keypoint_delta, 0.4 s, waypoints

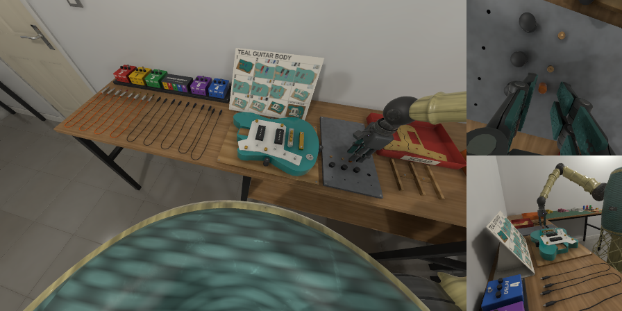R 520 573 406, 0 100 0, 25 0 97, 31. Base. Head 7 55. Camera 635, 0 82 57, 100 0 0

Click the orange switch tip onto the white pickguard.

R499514499503500506499500492 B500500500 E500500
